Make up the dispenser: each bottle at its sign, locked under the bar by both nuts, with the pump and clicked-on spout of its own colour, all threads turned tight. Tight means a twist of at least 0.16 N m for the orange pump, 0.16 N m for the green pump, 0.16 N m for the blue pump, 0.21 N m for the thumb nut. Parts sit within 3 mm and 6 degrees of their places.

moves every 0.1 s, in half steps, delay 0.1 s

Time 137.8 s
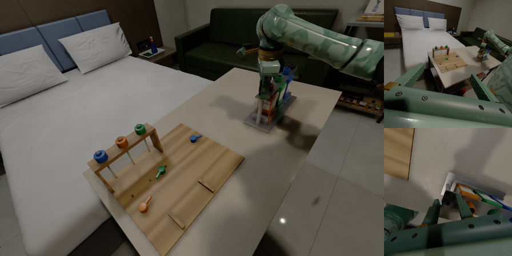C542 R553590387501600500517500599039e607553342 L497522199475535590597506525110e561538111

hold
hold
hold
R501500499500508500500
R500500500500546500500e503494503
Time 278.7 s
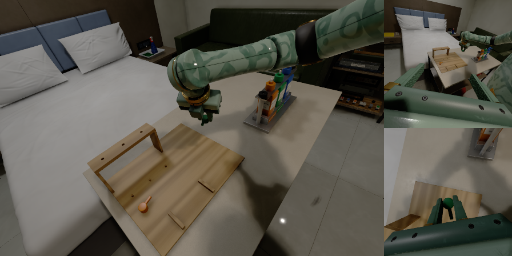C542 R506589366511591539596500473024e574539362 L497522199475535590597506525110e561538111

R581474550501464499500e617516480
R580474552504462498500
R580474552503462500500
R581476550501462499500
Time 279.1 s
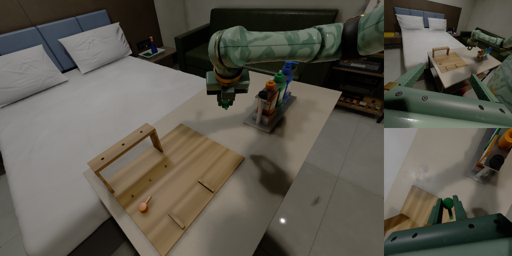C542 R523584376500591540600501499024e598542355 L497522199475535590597506525110e561538111

R583476549501462499500
R581476548503460500500
R580476546503460500500e580502440
R580478546503460500500e557520433
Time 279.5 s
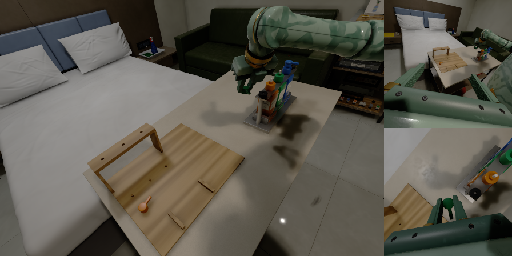C542 R540579386488591539596501527024e617542344 L497522199475535590597506525110e561538111

R580480546501462499500e544518440
R578482545501462499500e539502454
R580480546501460499500e534494466
R583480546501460499500e517508470
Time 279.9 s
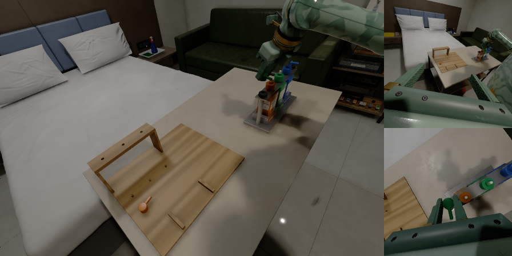C542 R556575395478591534585500553024e625543334 L497522199475535590597506525110e561538111

R583482546501462499500e509506481
R581488545501470499500e508498491
R575494542501480499500e510490498
R552514529e501502496
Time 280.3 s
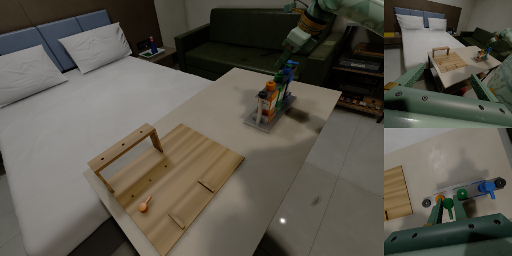C542 R572572403471591529571501570024e627544331 L497522199475535590597506525110e561538111

R526528516e493514493
R507524504e493514493
Re497506497
hold
